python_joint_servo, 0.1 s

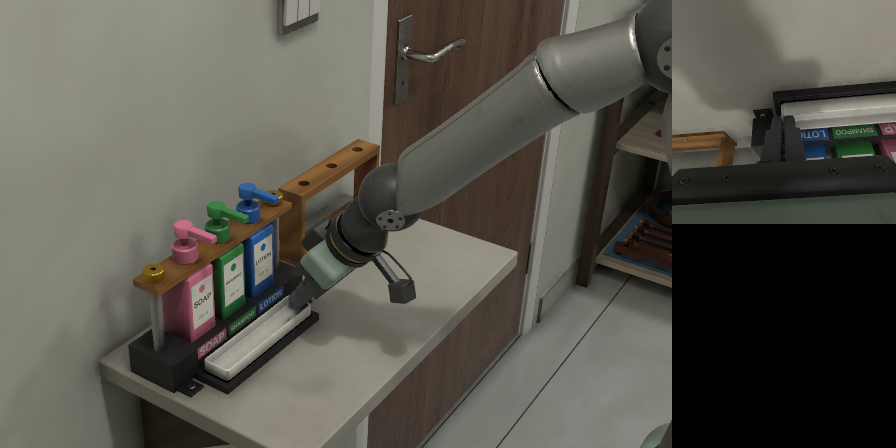R joints -20 15 -9 121 -23 12 33, 568 90 33, 56 1 -83, 0 100 1, 2. Torso joints 380. Camera -46 937 742, 48 -72 -50, -83 -56 2
arm.servo_j([-0.355, 0.259, -0.154, 2.111, -0.395, 0.201, 0.582])
arm.gripper.move(0.002)
torso.move(0.380)

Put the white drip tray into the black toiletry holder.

arm.servo_j([-0.347, 0.251, -0.145, 2.108, -0.388, 0.211, 0.574])
arm.gripper.move(0.000)
